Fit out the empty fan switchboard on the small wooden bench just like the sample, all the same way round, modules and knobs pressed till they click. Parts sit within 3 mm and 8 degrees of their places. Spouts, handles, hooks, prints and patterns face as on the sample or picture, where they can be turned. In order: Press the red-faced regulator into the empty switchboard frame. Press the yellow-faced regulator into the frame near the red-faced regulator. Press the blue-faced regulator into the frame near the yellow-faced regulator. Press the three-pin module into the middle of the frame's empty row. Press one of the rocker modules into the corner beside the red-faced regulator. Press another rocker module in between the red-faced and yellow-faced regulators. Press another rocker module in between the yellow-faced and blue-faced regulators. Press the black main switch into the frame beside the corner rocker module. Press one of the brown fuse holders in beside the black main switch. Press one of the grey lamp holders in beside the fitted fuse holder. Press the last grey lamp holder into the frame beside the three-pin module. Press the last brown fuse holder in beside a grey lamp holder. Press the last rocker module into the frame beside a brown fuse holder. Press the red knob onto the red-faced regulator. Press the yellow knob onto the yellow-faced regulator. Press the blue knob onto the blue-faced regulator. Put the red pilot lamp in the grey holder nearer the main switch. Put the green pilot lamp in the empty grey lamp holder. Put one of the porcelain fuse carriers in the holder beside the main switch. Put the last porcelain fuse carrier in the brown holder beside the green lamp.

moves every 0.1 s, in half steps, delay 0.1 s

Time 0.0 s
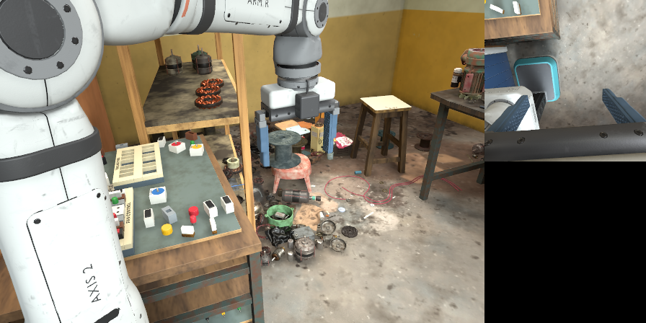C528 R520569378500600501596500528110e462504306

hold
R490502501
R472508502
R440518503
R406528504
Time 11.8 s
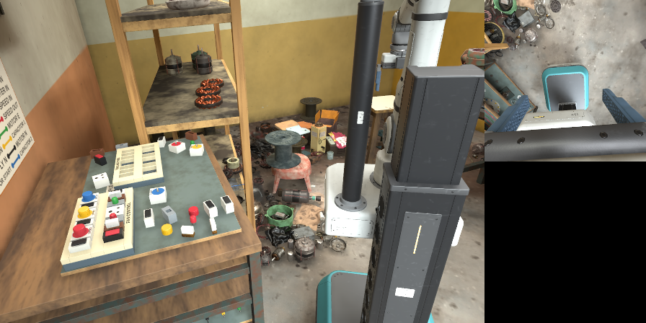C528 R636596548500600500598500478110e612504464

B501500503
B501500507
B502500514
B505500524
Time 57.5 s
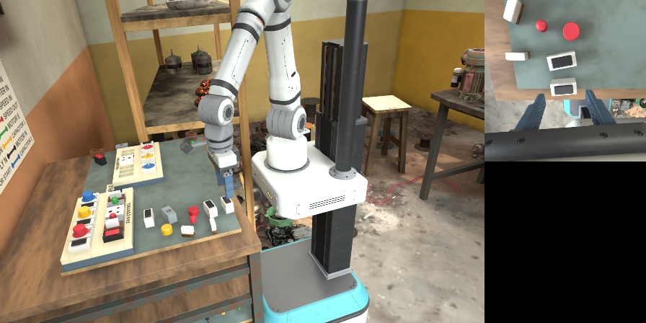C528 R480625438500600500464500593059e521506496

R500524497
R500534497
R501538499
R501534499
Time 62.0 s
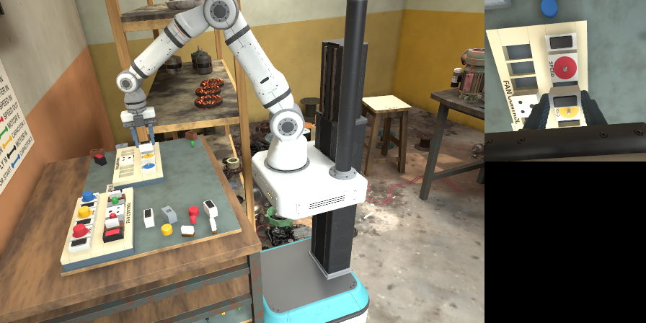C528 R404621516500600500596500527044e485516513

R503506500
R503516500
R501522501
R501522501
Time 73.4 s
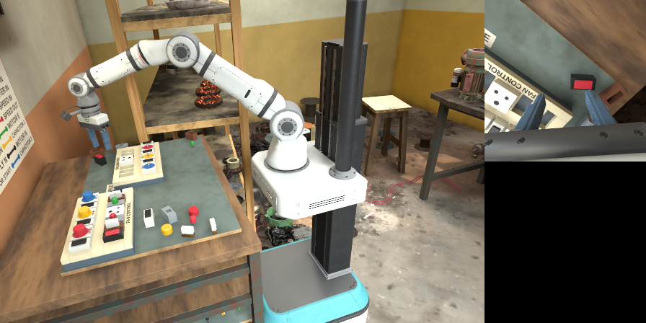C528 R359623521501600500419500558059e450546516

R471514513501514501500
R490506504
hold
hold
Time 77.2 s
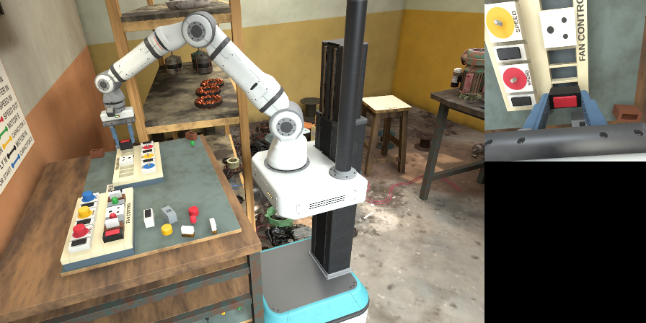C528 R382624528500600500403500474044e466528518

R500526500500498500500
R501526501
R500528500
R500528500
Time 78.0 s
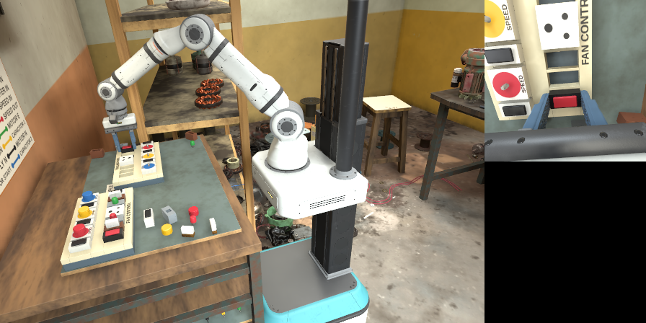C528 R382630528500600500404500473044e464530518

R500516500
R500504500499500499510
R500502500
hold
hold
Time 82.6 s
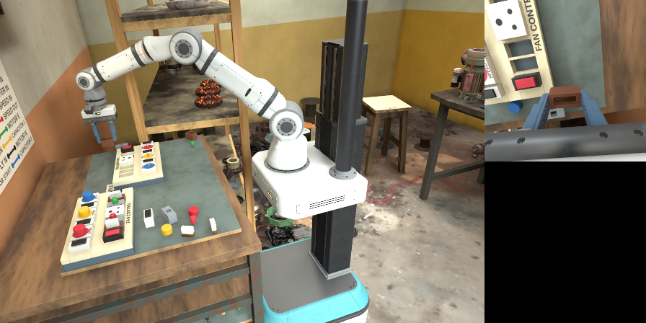C528 R370619527499600500402499479045e460534518

R585496463499490499500
R555506474500492497500
R528512486
hold
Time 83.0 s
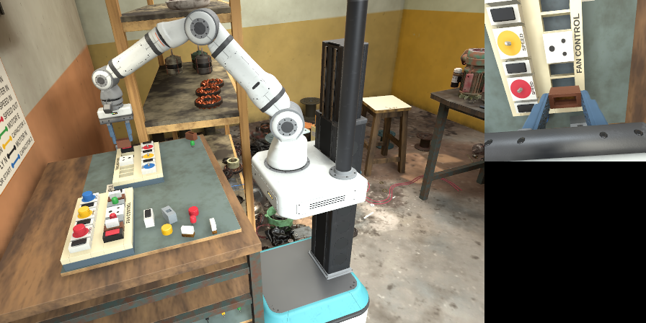C528 R383619521500600500404500473045e469526515

hold
hold
R500500500
R500502500
R500510500
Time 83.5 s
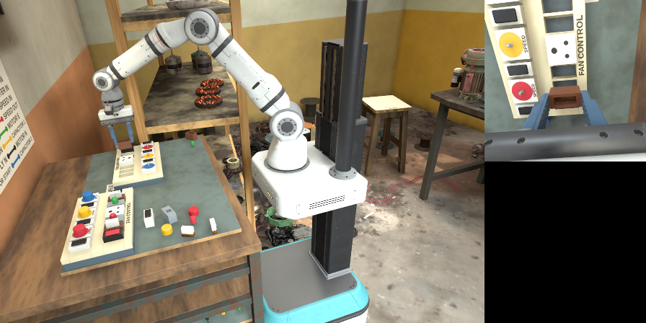C528 R383620521500600500404500474045e469526515

R500522500
R500528500
R500528500
R501526499
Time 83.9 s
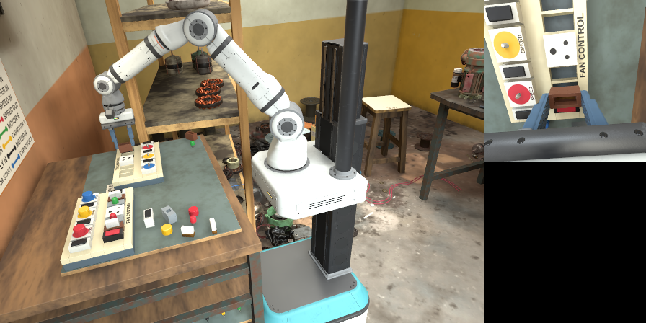C528 R383624521500600500404500474045e467527515

R500526500
R501526501
R500530500
R500532500
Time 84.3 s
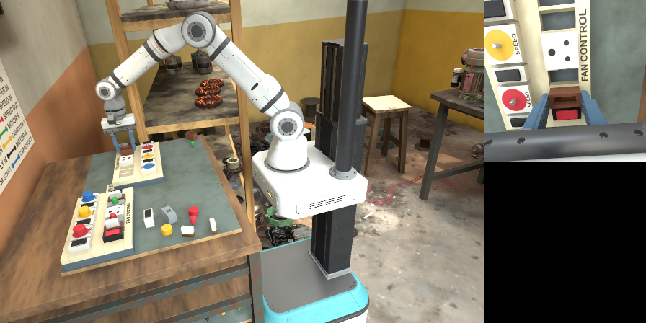C528 R383629521500600500404500474045e466528515

R500534500500500500500
R500534500
R500528500
hold
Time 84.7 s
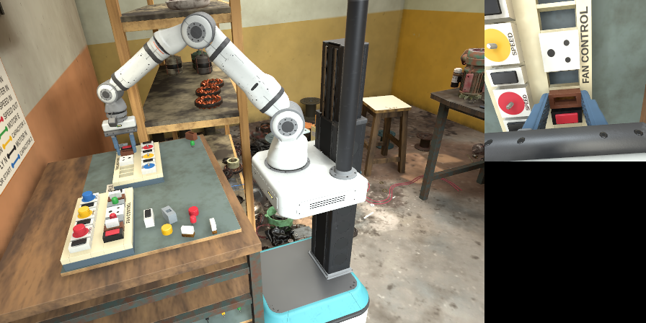C528 R383630521500600500404499474045e466529515

hold
R500516500
R500506500500500500510
R500502500
hold
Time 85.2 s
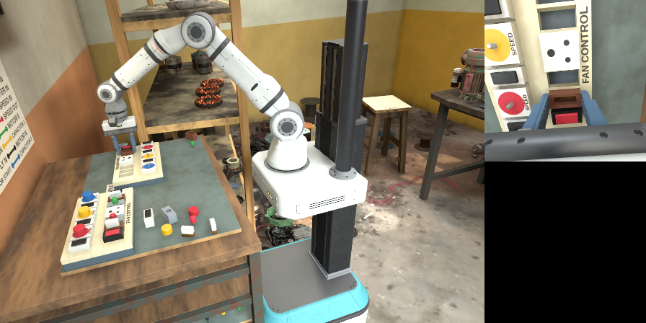C528 R383630521500600500404499474045e466528515

R497502500500500500500
hold
hold
hold
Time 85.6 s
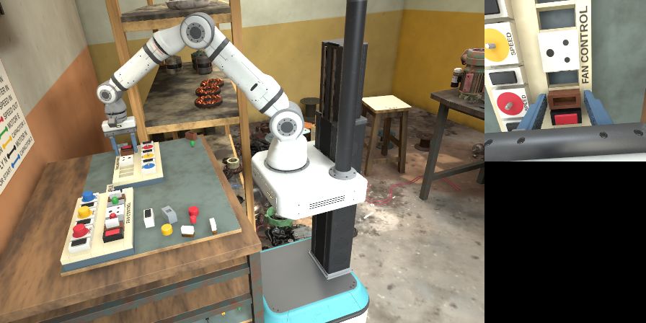C528 R383630521500600500404500474055e466529515

hold
R497482506500500500505
R492464515
R477454543
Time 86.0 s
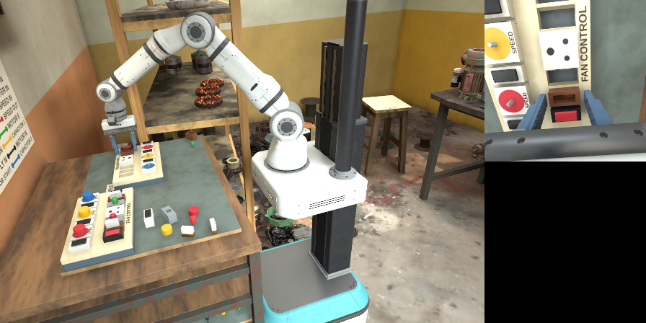C528 R383626523500600500404500473060e467528516

R461458570
R448480594
R444502599500498500500
R455520581
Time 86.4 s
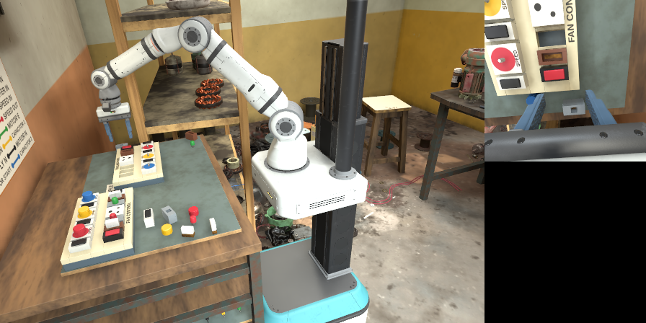C528 R373622540500600500404500473060e460535524

R471526554
R486518523
hold
hold
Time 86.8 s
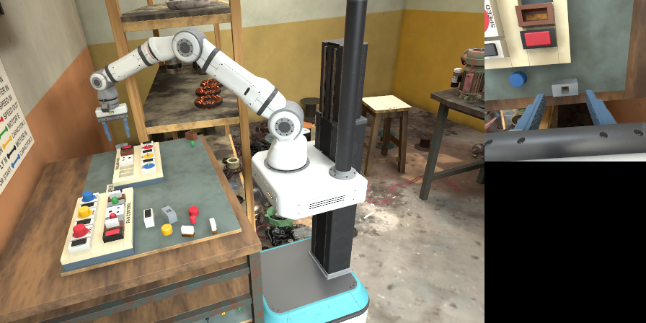C528 R369625547500600500404500473060e456540528

hold
hold
R500510500
R503522500
R503534500
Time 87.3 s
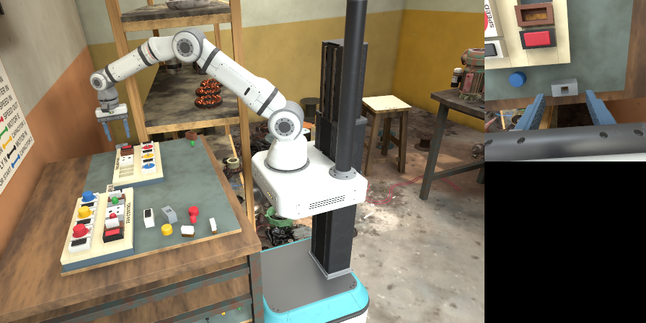C528 R369627547500600500404500473060e456541528

R500538500
R500534500
R500526500500498500476
R500514500
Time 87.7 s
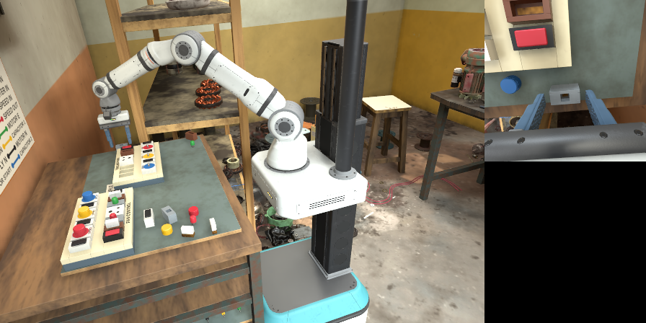C528 R369634547500600500404500473060e454543528

R500506500
hold
hold
hold
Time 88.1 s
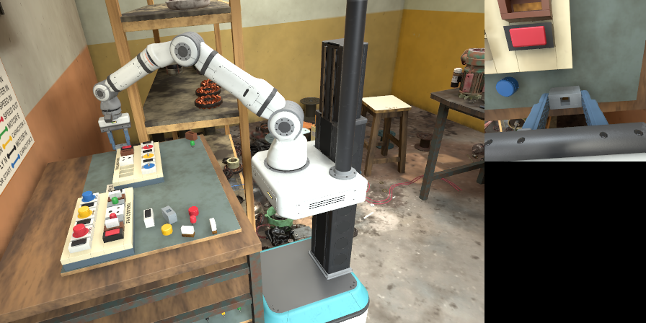C528 R369635547500600500404500472045e454543528

hold
hold
R500482500
R502462496
R512434478
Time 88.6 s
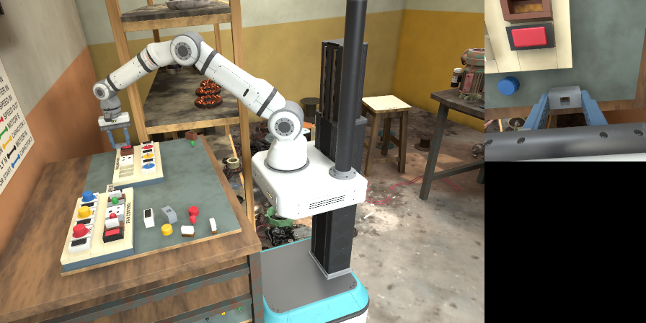C528 R369632547500600500404500472045e455542528

R523420454500502500500
R538430422
R550456400
R556482389
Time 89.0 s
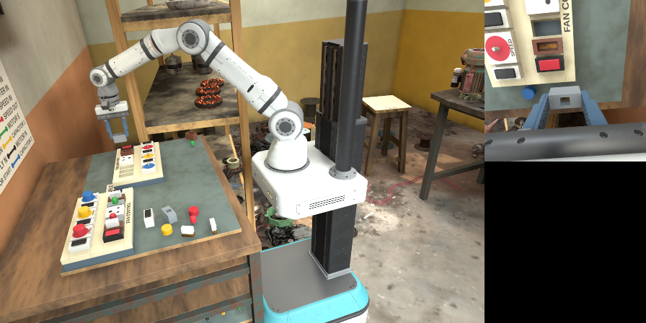C528 R376619532499600500404499473045e464531520

R553498395
R539512421499502499500
R525520450
R511514476
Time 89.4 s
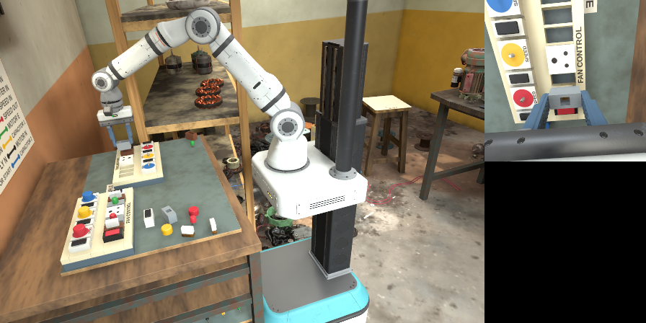C528 R385620515500600500404500474045e470525513

R505506493500500500500
hold
hold
R500508500
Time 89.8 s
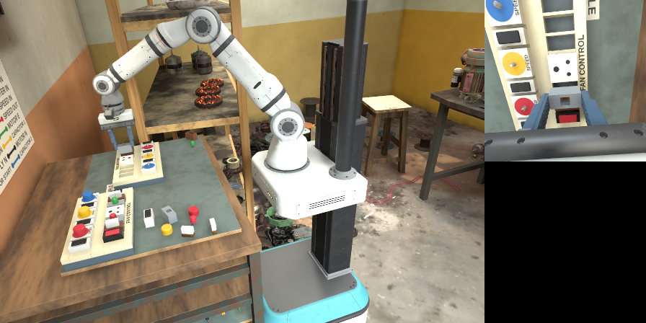C528 R385621515500600500404500474045e471525512

R500516500
R499522501
R500522503
R501524501
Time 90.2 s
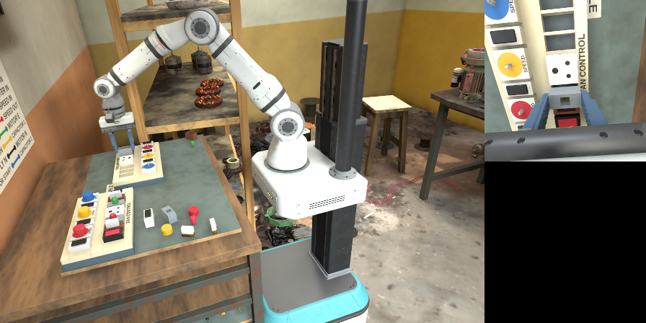C528 R385625515500600500404500474045e469526512

R500526500
R500526500
R500528500
R500530500
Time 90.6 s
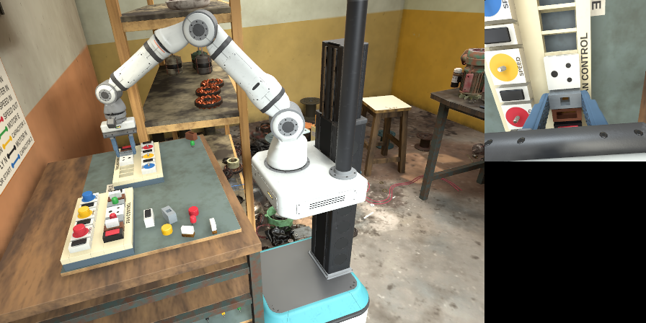C528 R385629515500600500404500474045e468527512

R500532500
R500530500
R500526500
hold
hold
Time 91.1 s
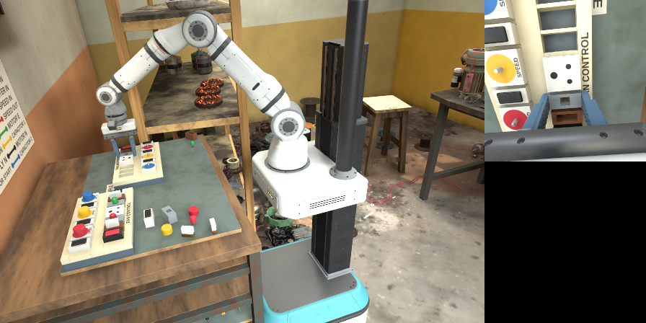C528 R385630515500600500404500474045e467527512

R500514500
R500504500500500500510
R500502500
hold
hold
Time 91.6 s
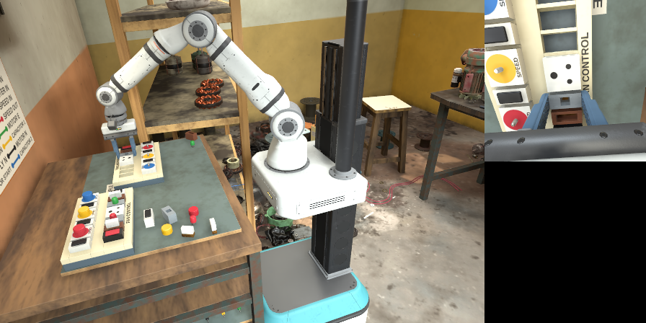C528 R385630515500600500404500474054e467527512

hold
hold
R504480496500502500505
R509464486500506500500
R524452461500516500500
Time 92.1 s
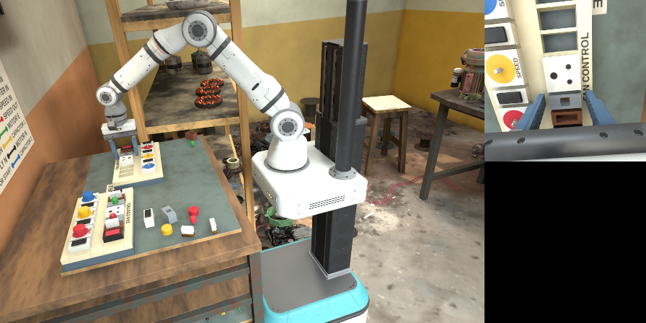C528 R386628514500600500403500475060e469526512

R541456433500526500500
R558470406500538500500
R570488390500544500500
R573498384501548499500
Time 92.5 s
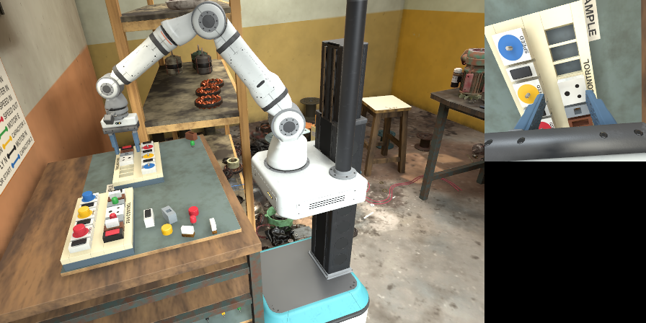C528 R395621499499600500400499496060e480519505

R575500383500548500500
R575500383500548500500
R575500383500550500500
R573502382499550499500
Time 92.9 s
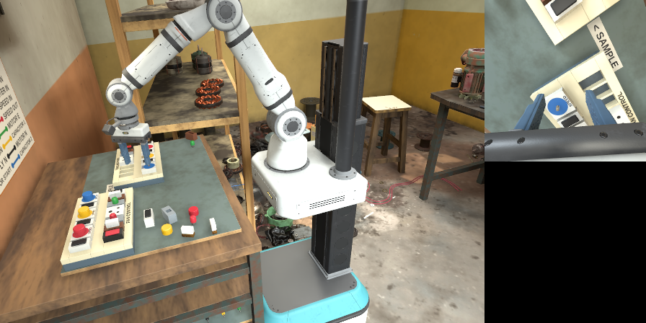C528 R411620475499600501405499530060e489514497

R573504382499548499500
R573508382500548500500
R572514383500548500500
R569516388499546501500
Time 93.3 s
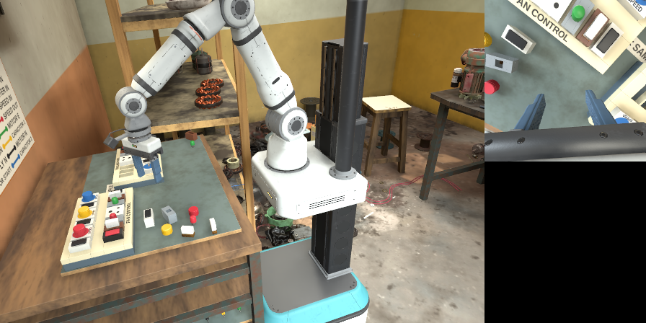C528 R427622450500600501421499561060e496513488

R561516398497542500500
R547512421499532499500
R531510450499520499500
R512504478
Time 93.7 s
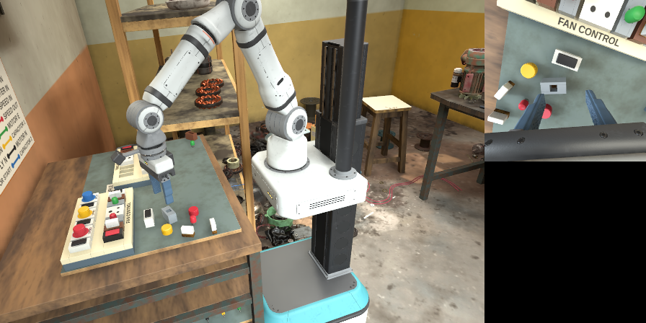C528 R439625431500600501440499580060e498515481

R503502494499504501500
R499500499
R500500500500500500500
R500500500
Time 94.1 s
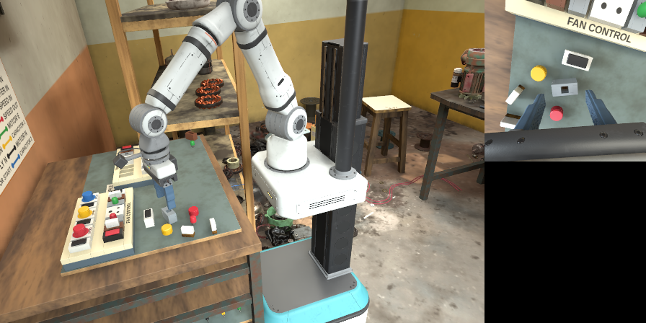C528 R440625430499600500442500581060e498515481

R500512500
R500524500
R500534500
R500536500
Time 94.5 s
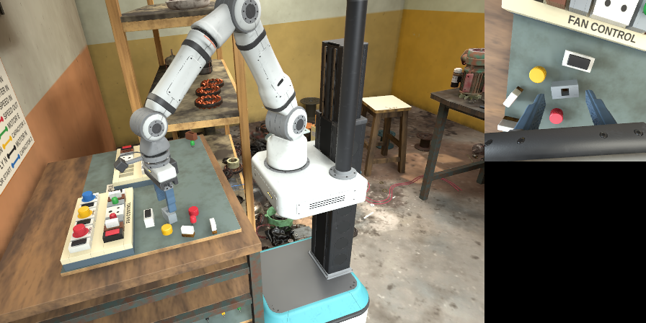C528 R440629430500600500442500581060e496516480

R500532500
R500526500499500499476
R500514500
R500506500
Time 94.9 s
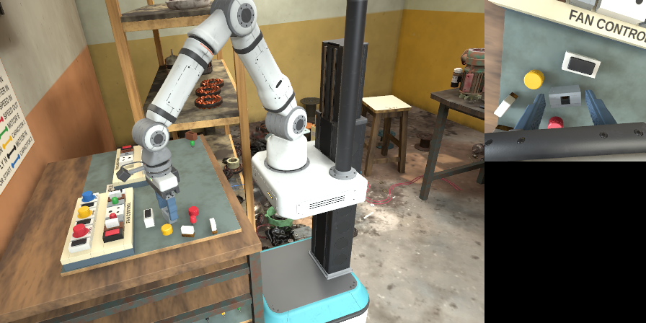C528 R440635430500600500442500581060e494517478

hold
hold
hold
hold
hold
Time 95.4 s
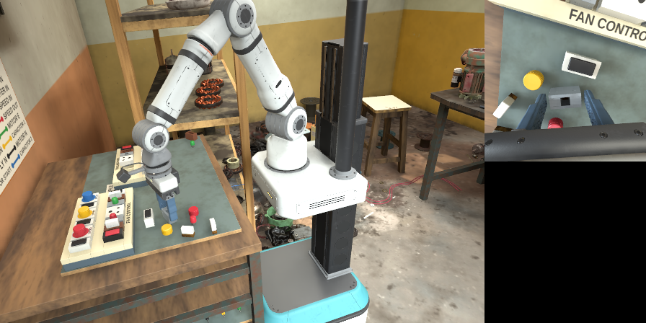C528 R440635430500600500442500581051e494518478

hold
R492482512500494500500
R482462527500486500500
R461436552500474500500
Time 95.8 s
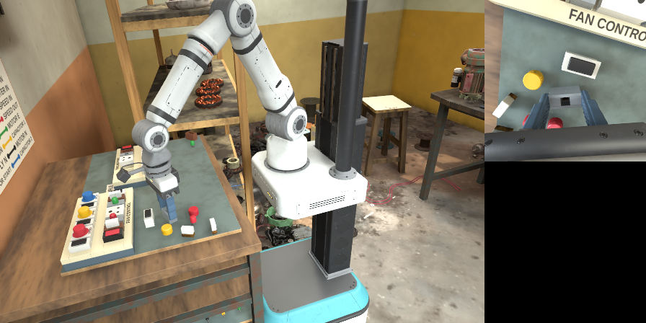C528 R439633431500600500439500580045e495516480

R447424573500462500500
R435440589500454500500
R432466595500450500500
R429488597503448500500
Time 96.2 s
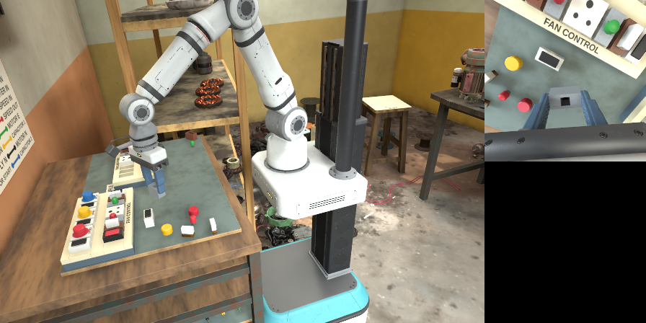C528 R427620447500600499420501560045e495514490

R429496597503448500500
R430500596501448501500
R428500596500448500500
R429500597500448500500
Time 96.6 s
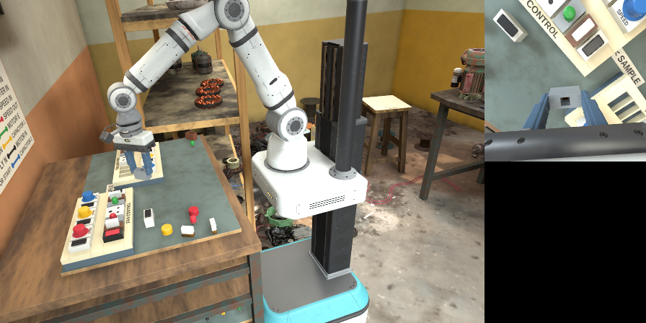C528 R412619467500600500404500526045e487516496

R429500597500448500500
R431504593501450501500
R435504586501452501500
R450506570500462500500
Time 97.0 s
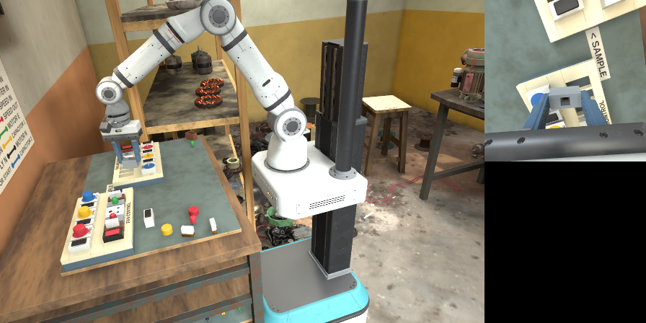C528 R397619486500600500400500490045e478520502

R465506551500472500500
R480506526
R492502510501494501500
R500500500
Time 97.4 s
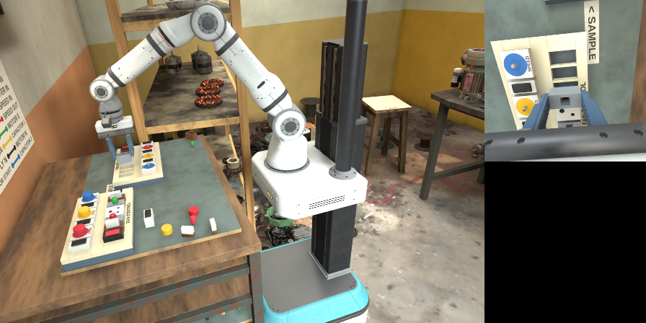C528 R390621495500600500404500474045e474522504

hold
hold
hold
R501508499
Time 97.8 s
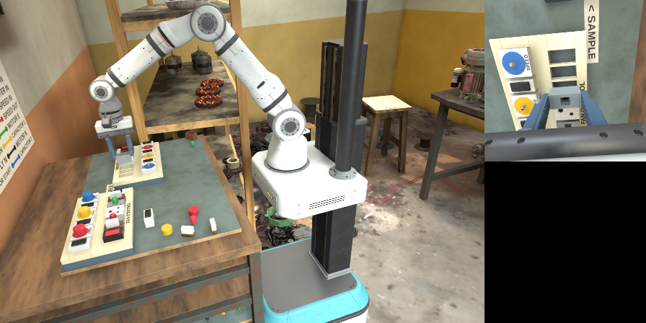C528 R390621495500600500404500473045e474522504

R501518499
R500524500
R500522500
R501522501
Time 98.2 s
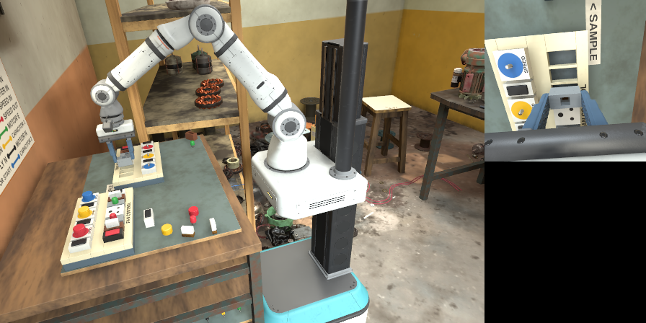C528 R391625495500600500404500473045e473523504

R501524501
R500526500
R500526500
R500530500
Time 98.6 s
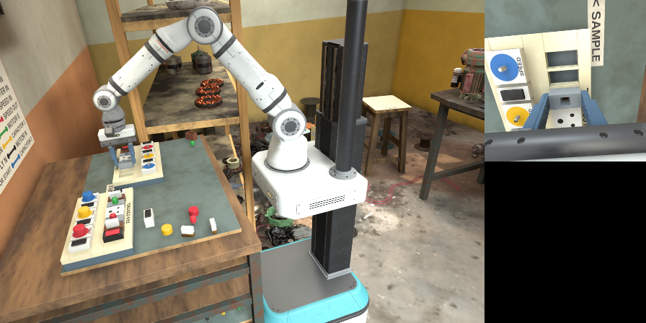C528 R391629495500600500404500473045e471524504

R500532500
R500532500
hold
hold
